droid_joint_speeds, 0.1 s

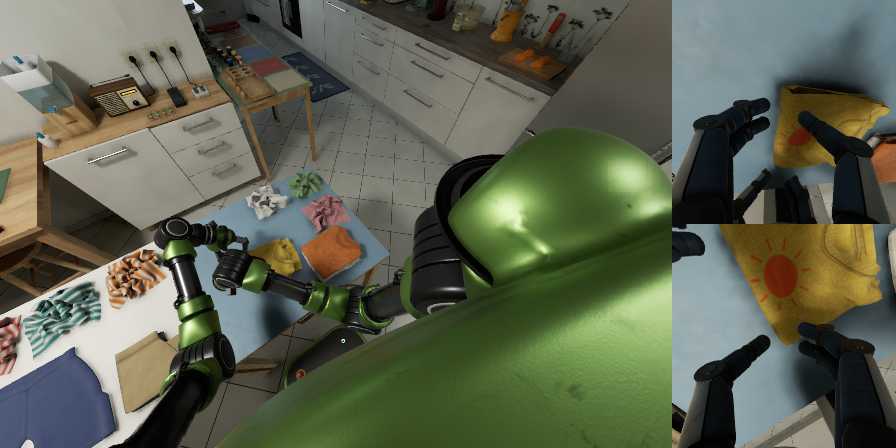R joints -41 7 107 3 -81 154, 445 62 892, 10 -22 -97, -44 -88 16, 30, tips 0 -24 145, 12 23 147, -12 23 146. L joints -8 21 83 48 -100 106, 571 56 889, -7 -11 -99, -6 -99 12, 31, tips 0 24 145, 12 -24 147, -12 -23 147. Torso joints 645. Base. Camera 90 -39 1637, 43 -31 -85, -58 -82 0

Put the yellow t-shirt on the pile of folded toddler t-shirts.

[-0.01, -0.05, -0.15, -0.04, 0.19, 0.01, 0.76, 0.000, 0.000, 0.000, 0.000, 0.000, 0.000, 0.000, 0.000, 0.000, -0.01, -0.01, -0.14, -0.02, 0.11, -0.11, 0.76, 0.000, 0.000, 0.000, 0.000, 0.000, 0.000, 0.000, 0.000, 0.000, 0.000, 0.000, 0.000, 0.00]
